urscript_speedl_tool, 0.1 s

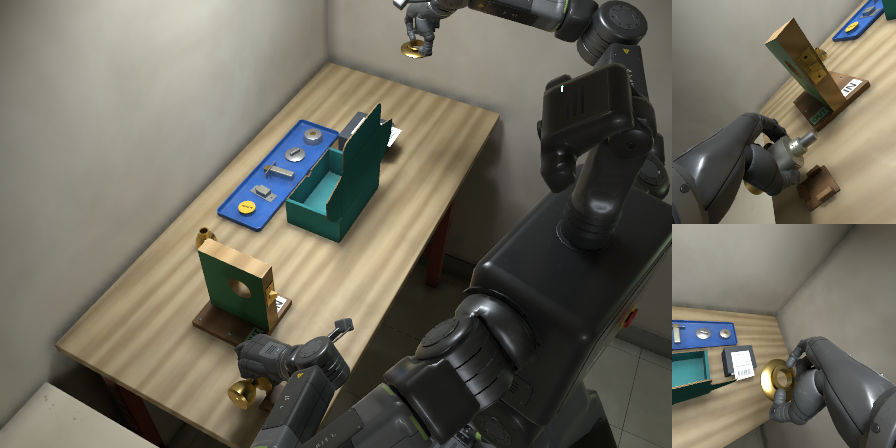R 177 749 1206, 0 100 0, -31 0 95, 22, tips 17 21 107, 17 71 108, 7 45 63, -10 43 56, -22 41 51. L -141 1056 592, -22 97 6, 79 22 -57, 43, tips 17 -17 124, 24 -76 125, 7 -76 125, -10 -42 56, -22 -41 51. Base. Camera 1939, 0 74 68, 100 0 0

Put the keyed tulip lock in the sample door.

speedl(in_tool([0.000, 0.000, 0.000, 0.00, 0.00, 0.00]), a=5) # right
rq_move(236) # right
set_thumb([0.000, 0.000, 0.000]) # right
set_index([0.000, 0.000, 0.000]) # right
set_middle([0.000, 0.000, 0.000]) # right
set_ring([0.000, 0.000, 0.000]) # right
set_little([0.000, 0.000, 0.000]) # right
speedl(in_tool([0.014, 0.074, 0.021, 0.00, 0.08, -0.35]), a=5) # left
rq_move(179) # left
set_thumb([0.000, 0.000, 0.000]) # left
set_index([0.000, 0.000, 0.000]) # left
set_middle([0.000, 0.000, 0.000]) # left
set_ring([0.000, 0.000, 0.000]) # left
set_little([0.000, 0.000, 0.000]) # left
set_base([0.000, 0.000, 0.00])
